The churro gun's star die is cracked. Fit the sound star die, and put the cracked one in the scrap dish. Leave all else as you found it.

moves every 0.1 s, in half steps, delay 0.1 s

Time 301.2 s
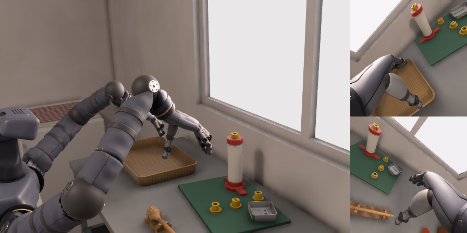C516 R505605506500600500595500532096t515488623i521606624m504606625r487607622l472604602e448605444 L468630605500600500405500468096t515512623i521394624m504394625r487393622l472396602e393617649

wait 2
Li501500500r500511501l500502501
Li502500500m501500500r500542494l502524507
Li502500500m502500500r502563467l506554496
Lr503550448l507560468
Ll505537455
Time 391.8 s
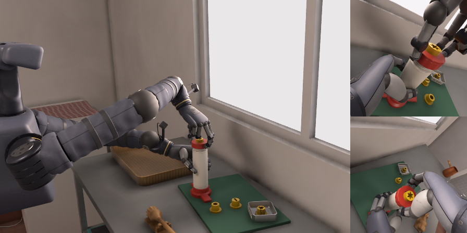C516 R517626580500600501563500422053t514511624i524579625m506580625r490543555l478542551e473577526 L518651580551550430419500441044t516485624i524428625m506425625r490457556l478458551e405637642

R500502497499534502500e486526532
R500502497
Rt505523497m500492498
hold
Rt503517498i499494499m500494499
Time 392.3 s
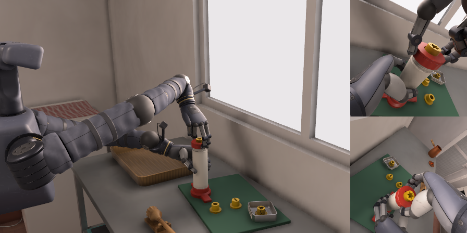C516 R517626580501600500545500411053t514511624i524579625m506580625r490543555l478542551e471580530 L517651580551550430419500441044t516485624i524428625m506425625r490457556l478458551e405637642

R500502497500498503500t500506500i500498500m500498500
R500502497500496503500t499499500i500501500m500501500
R501500498500492503500t499498500i500502500m500503500
R500502500500486503500t499498500i500504500m500504500
R500502500500460500500t500498500i500505500m500505500
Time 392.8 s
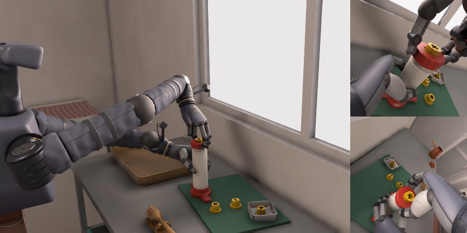C516 R517626580500600500549500413059t514507624i524581625m506582625r490543555l478542551e473580528 L517651580551550430419500441044t516485624i524428625m506425625r490457556l478458551e405637642

R500502500500432500500t500498500i500505500m500504500r500499504l500498503
R500500500500416503500t501499500m500503500l500499503
R500500503500408503500r500498507l501498506e527478413
R500500503500404500500t501501500r500499504l501500504
R499502502500404500500l500500503
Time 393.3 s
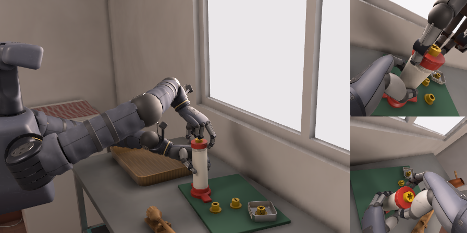C516 R517626580500600500594500466066t515506624i524586625m506587625r490541562l478540556e480574507 L517651580551550430419500441044t516485624i524428625m506425625r490457556l478458551e405637642

R500502500502404501500r500500502l500500502e521506410
R500500500502404501500r500500502
R500500503502404501500r500500502
R500502503500406500500r500500502l501500501
R502502501500408500500e509534452
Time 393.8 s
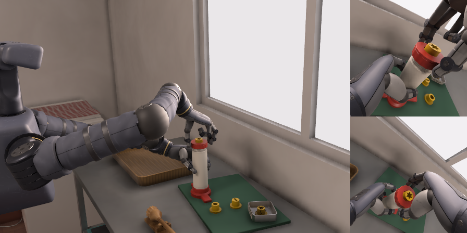C516 R516626580500600500585500553066t515506624i524586625m506587625r490540565l478540558e485580485 L517651580551550430419500441044t516485624i524428625m506425625r490457556l478458551e405637642

R502502501502412501500l500499501
R502502501500412503500
R503502500499412502500
R502502501500412500500
R499502502500410500500
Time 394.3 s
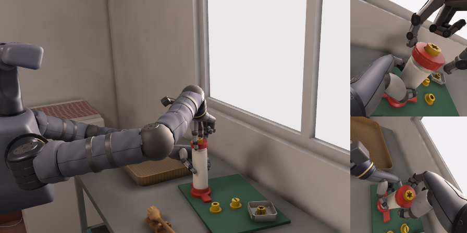C516 R517626580500600499517501599066t515506624i524586625m506587625r490540566l478539560e487591484 L517651580551550430419500441044t516485624i524428625m506425625r490457556l478458551e405637642

R500502500500406500500e500522571
R502502501500404500500
R500500503500412500500
R499500502500430500500 Lt502454483
R500500500500456500500
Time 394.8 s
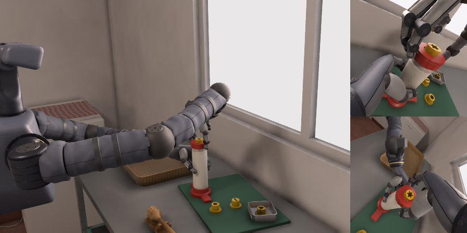C516 R516627580500600500443500582066t515506624i524586625m506587625r490540566l478539560e485594503 L517651580551550430419500441044t516485624i524428625m506425625r490457556l478458551e405637642

R501500498500480500500
hold
hold
R502502501
R500502503498502499500t500505500i500495500m500495500
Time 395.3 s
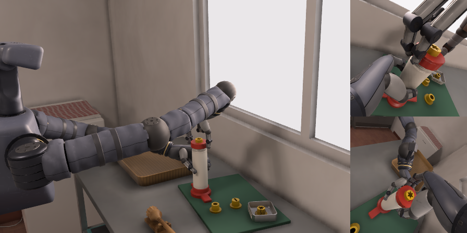C516 R516626580499600500427499569066t515506624i524586625m506587625r490540566l478539560e483593513 L517651580551550430420500441044t515485624i524428625m506425625r490457556l478458551e405637642

hold
R501502498500504500500i500495500m500495500
R501502498500504500500t500504500i500495500m500495500
R501502498500506500500t500504500i500499500m501500500
R503502500500508500500t500503500i500499500m500499500
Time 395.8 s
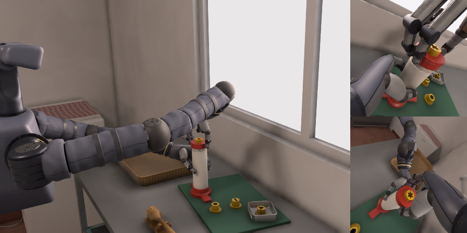C516 R516627580500600500429500570056t515510624i524581626m506582625r490540566l478539560e483593511 L517651580551550430420500441044t515485624i524428625m506425625r490457556l478458551e405637642

R503500500500512500500t501511499i499495499m500495499r500500498l501500498
R502500501500518500500t502517498i499490499m499490498r500500497e507498467
R502502501500540500500t502519498i499489499m499489498r500500497l501501497
R503502500500568500500t502521497i499488499m500488498r500500497
R504502498500586500500r500500497l501500498
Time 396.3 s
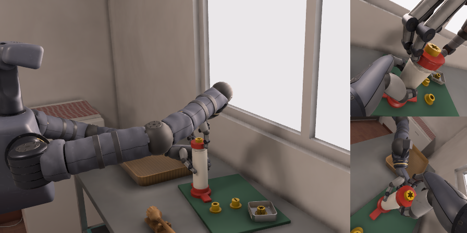C516 R516627581500600500444500583054t515512624i524580625m506581625r490540563l479539557e486594503 L517651580551550430419500441044t515485624i524428625m506425625r490457556l478458551e405637642

R504502498500594500500r500500497l500500498e504478412
R503502500500596500500r500500497l500500498
R503502500501592498500
R504502498501588498500r500501497l500501498
R504502498500588500500
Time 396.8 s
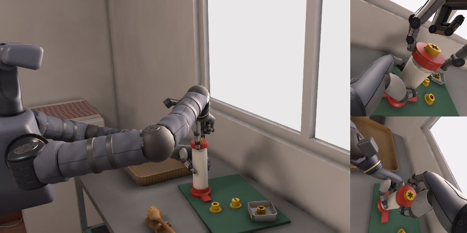C516 R516627580500600500532500595053t515513624i525580625m507581625r490540559l479540554e486586481 L517651580551550430419500441044t515485624i524428625m506425625r490457556l478458551e405637642

R503502500499588502500
R503502500500592500500r500501499l500501498e489454535
R504502498500600500500
R504502498500606500500e485464574
R504502498500606500500r499501499
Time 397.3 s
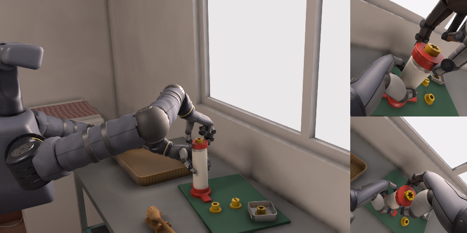C516 R516627580500600500593500536053t516512624i525580625m507581625r490542557l478542551e483575493 L517651580551550430419500441044t515485624i524428625m506425625r490457556l478458551e405637642

R504502498500606500500e478486594
R504502498499606502500
R501502498499606502500
R501502498500606500500e467520601
R501502498500592500500
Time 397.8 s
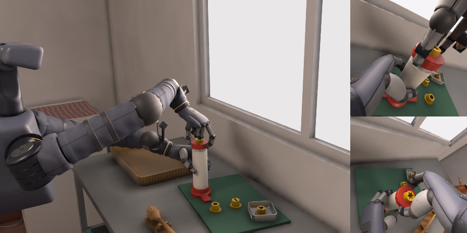C516 R517627580500600500580500441053t516511624i524579625m507579625r490543556l478542551e476576519 L517651580551550430419500441044t515485624i524428625m506425625r490457556l478458551e405637642

R501502498500572500500
R501502498499546502500
R501502498500520503500
hold
hold
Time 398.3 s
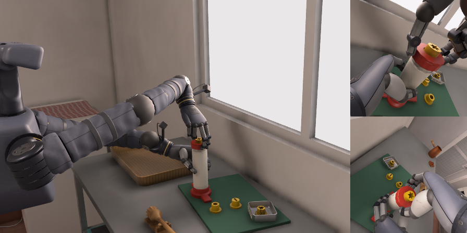C516 R517627580500600500545500411053t515511624i524578625m506579625r490543556l478542551e471580530 L517651580551550430419500441044t515485624i524428625m506425625r490457556l478458551e405637642

R501500498500498500500t501512499i499496499m500496499
R501500498500494500500t500501500i500501500m500500501
R501500498502492501500t500499500i500502500m500502500
R502500501502486501500t500498500i500503500m500503500
R502502501502460501500t499498500i500504500m500504499
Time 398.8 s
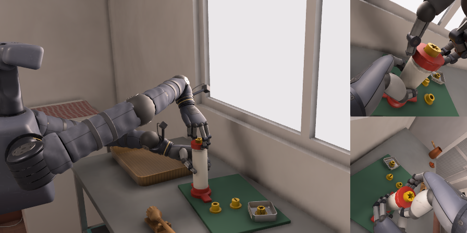C516 R517627580501600500548499412058t515508624i524580625m507580626r490543556l478542551e472579528 L517651580551550430419500441044t515485624i524428625m506425625r490457556l478458551e405637642

R502502501500432503500t499497500i500507500m500506500r500499502l500499501
R501500498500414503500r501497503l501497503
R502500501502406501500t500499500r500498506l501498505 Lt504454484
R500500503502404501500t500501500r500499504
R499500502500404500500t500502500r500500503l500500502e522494409
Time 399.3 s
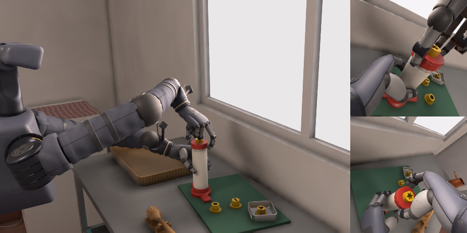C516 R517627580500600500590500457067t515505624i524587625m507587626r490540559l479539554e479575511 L517651580551550430419500441044t515485624i524428625m506425625r490457556l478458551e405637642

R499502502500404500500i499500500r500500502l500500502
R499502502502404501500r500500502
R502502501502404501500r500500502e515526424
R502502501502404501500r500500502l501500502
R502500501502408501500r500500502
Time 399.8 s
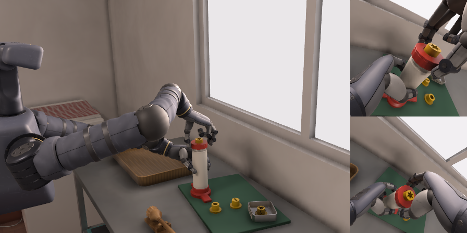C516 R516627580500600500589500545066t515506624i523587625m507587626r490540564l478539557e484578488 L517651580551550430419500441044t515485624i524428625m506425625r490457556l478458551e405637642

R502502501502412501500l500500502
R503502503500414500500l500500501
R503502503500412500500
R502500501500410500500
R500502500500406500500
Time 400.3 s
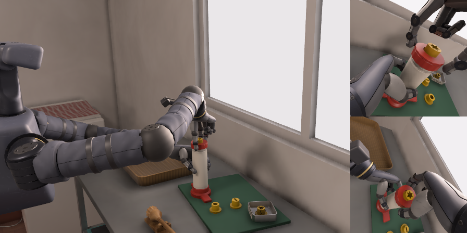C516 R516627580500600500525500597066t515506624i523587625m507587626r490540566l479539559e487589482 L517651580551550430419500441044t515485624i524428625m506425625r490457556l478458551e405637642

R500502500500404500500
R502502501500402500500
R499502502500414500500
R499502502500432500500
R500500500498458499500
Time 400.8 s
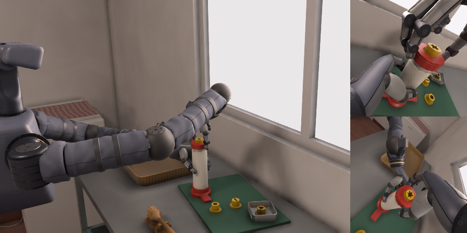C516 R516627580499600501437499578066t515506624i523587625m507587626r490540566l479539559e484595508 L517651580551550430419500441044t515485624i524428625m506425625r490457556l478458551e405637642

R500500500498482499500
hold
hold
Ri500499500m500499500
R502502501500502500500t500505500i500495500m500495500
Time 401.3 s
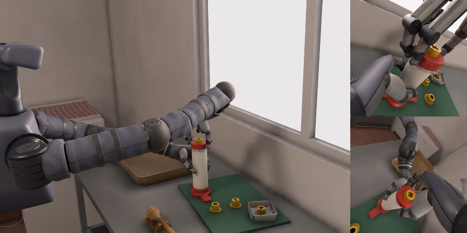C516 R516627580500600500427500569066t515507624i523587625m507587626r490540566l479539559e483594512 L517651580551550430419500441044t515485624i524428625m506425625r490457556l478458551e405637642

R502502501500504500500
R502502501500504500500i500495500m500495500
R503500500500504500500t500504500i500495500m500495500
R501500498500506500500t500499500i500495500m500499500
R501502498500510500500t500504500i500498500m500498499e508496481
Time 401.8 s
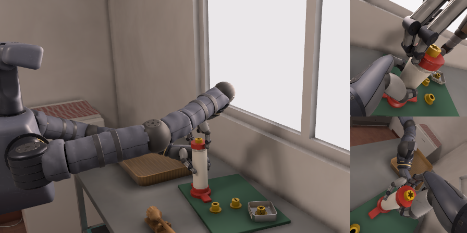C516 R516627580500600500430500572056t515510625i524581625m507582626r490540566l479539559e484594510 L517651580551550430419500441044t515485624i524428625m506425625r490457556l478458551e405637642

R503502500500516500500t501512499i500495499m500494498r500501498l500500498
R503500500500528500500t502520498i499492499m499490498r500500497l501500497
R503502500500554500500t502520497i499491499m499490498r500500497
R503500500500578500500t502521497i499489499m499488498r500500497l501501497
R503500500500592500500m500488498r500500497e508488404
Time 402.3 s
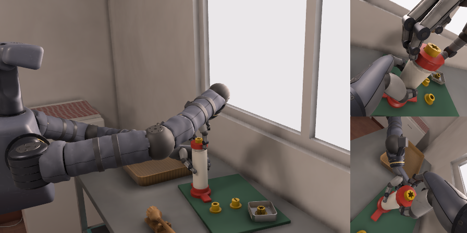C516 R516627580500600499464501593053t515513624i524581625m506581625r490540562l479539556e487595495 L517651580551550430419500441044t515485624i524428625m506425625r490457556l478458551e405637642

R503500500500596500500i499488499r500500497l500500498
R503502500501592498500r500500497l500500498
R503502500501590498500
R503502500502588501500i498489499r500501498l500501498e492452488
R503502500502588501500
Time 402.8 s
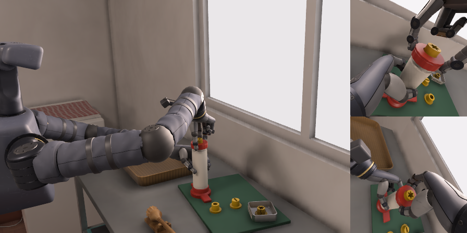C516 R516627580500600500547500588053t516513624i524580625m506581625r490540558l479540553e486586481 L517651580551550430419500441044t515485624i524428625m506425625r490457556l478458551e405637642

R503502500500590500500
R503502500499596502500t500521497r499501499l500501499
R504502501499602502500e487462568
R506502500500606500500
R504502498500606500500m500490498r500501499
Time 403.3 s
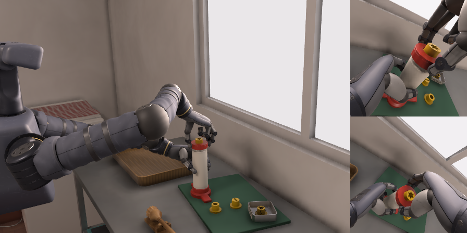C516 R516627580500600500599500516053t516512625i524580625m506580625r490542557l478541551e483576495 L517651580551550430419500441044t516485624i524428625m506425625r490457556l478458551e405637642

R501502498500606500500e477490596
R501502498500606500500
R501502498497604500500
R501502498499600502500
R501502498500584500500
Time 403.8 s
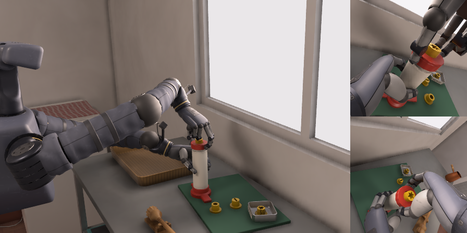C516 R516627580500600500568500427053t515511625i524579625m506580625r490542556l478541551e476578521 L517651580551550430419500441044t516485624i524428625m506425625r490457556l478458551e405637642

R500500497500560500500
R500500497499532502500
hold
R501500498500500500500
hold
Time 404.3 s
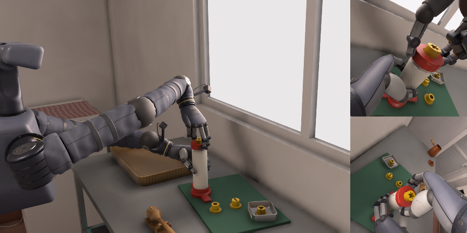C516 R516627580500600500544500410053t515511625i524579625m506580625r490542556l478541551e472582530 L517651580551550430419500441044t516485624i524428625m506425625r490457556l478458551e405637642

Rt501517498i499493499m500493499
R503500500500496500500t500506500i500498500m500498500
R503500500500494500500t500499500i500501500m500501500
R503500500502490501500t500498500i500502500m500502500
R502500501502484501500t500498500i500504500m500504500
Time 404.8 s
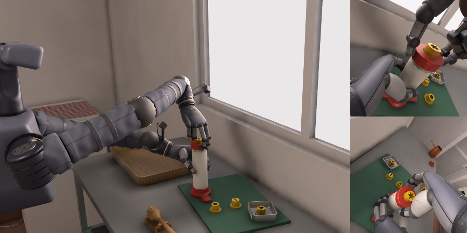C516 R516627580500600500547500412057t515509625i524580625m506581626r490542556l478541551e473582529 L517651580551550430419500441044t516485624i524428625m506425625r490457556l478458551e405637642

R502500501500460500500t500497500i500505500m500504500
R502500501500432500500t500497500i500505500m500505500r500499502l500499501
R503500500500416500500t500498500r500498506l501498505e530472418
R501500498500408500500t500501500i500502500r500500505l500499504
R500500500500404500500t500501500r500500503l500499503
